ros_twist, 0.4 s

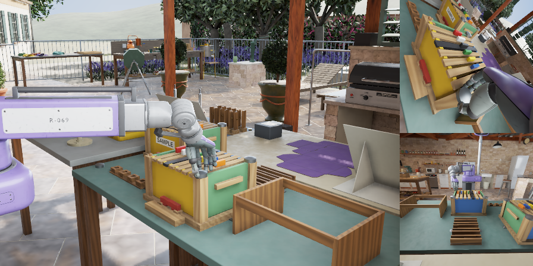R 605 -190 971, 5 -11 -99, 86 51 -1, 35, tips 14 29 123, 22 79 124, 3 79 125, -13 84 120, -28 84 106. Base. Camera -146 -1085 1398, 62 74 -25, 76 -65 0

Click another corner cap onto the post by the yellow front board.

twist: {linear: {x: 0.001, y: 0.000, z: 0.000}, angular: {x: 0.00, y: 0.00, z: 0.00}}
gripper: {position: 0.065}
thumb: {thumb_x: 0.016, thumb_y: -0.098, thumb_z: 0.011}
index: {index_x: 0.001, index_y: 0.023, index_z: 0.000}
middle: {middle_x: -0.002, middle_y: 0.042, middle_z: 0.003}
ring: {ring_x: 0.000, ring_y: 0.000, ring_z: 0.000}
little: {little_x: 0.000, little_y: 0.000, little_z: 0.000}
cmd_vel: {linear: {x: 0.000, y: 0.000}, angular: {z: 0.000}}
